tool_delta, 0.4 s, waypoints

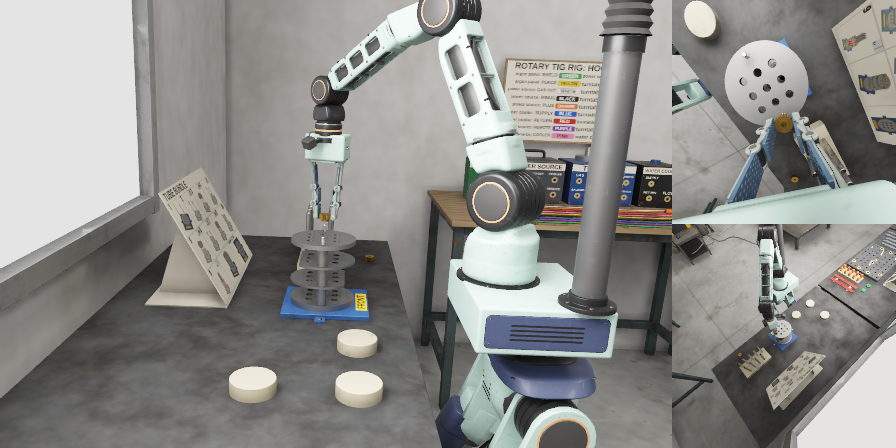R -14 291 1370, 0 100 0, -96 0 28, 29. Base. Camera 1360, 1 23 97, 100 -4 0

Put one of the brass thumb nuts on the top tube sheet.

R501499509500500500471 B500500500
